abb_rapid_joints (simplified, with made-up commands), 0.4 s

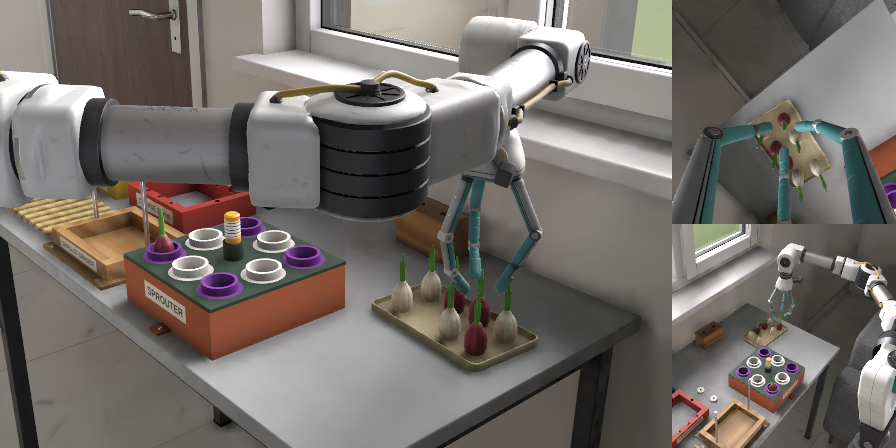R joints 97 51 -86 70 -92 93 85, 655 -337 113, 0 0 -100, -40 92 0, 39, tips 0 -26 200, 22 13 200, -22 13 200. Torso joints 252. Base. Camera -128 -1004 605, 59 72 -38, 78 -63 0
MoveAbsJ [96.6,50.8,-85.9,69.8,-91.9,93.1,85.2], v10, fine, tool0;
g_MoveTo 38.7;
Set_thumb [0.0,-25.9,199.6];
Set_index [22.3,12.5,200.1];
Set_middle [-22.1,13.1,199.7];
Set_torso [252.5];
Set_base [0.0,0.0,0.0];

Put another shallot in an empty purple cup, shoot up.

MoveAbsJ [94.2,50.9,-86.3,70.0,-92.7,90.4,85.4], v60, fine, tool0;
g_MoveTo 38.8;
Set_thumb [0.0,-26.0,199.5];
Set_index [22.3,12.6,200.0];
Set_middle [-22.1,13.3,199.7];
Set_base [0.1,0.1,0.0];
